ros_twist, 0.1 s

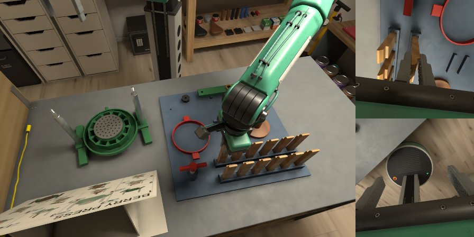R 402 -134 330, 0 0 -100, 0 -100 0, 110. L 627 472 140, -1 0 -100, -88 -47 1, 13. Base. Camera 922 426 684, -53 -18 -83, -30 95 -2

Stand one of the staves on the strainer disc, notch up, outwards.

right_twist: {linear: {x: -0.004, y: 0.003, z: 0.002}, angular: {x: 0.00, y: 0.00, z: 0.00}}
right_gripper: {position: 0.110}
left_twist: {linear: {x: 0.021, y: -0.126, z: 0.156}, angular: {x: -0.01, y: -0.01, z: -0.35}}
left_gripper: {position: 0.007}
cmd_vel: {linear: {x: 0.000, y: 0.000}, angular: {z: 0.00}}
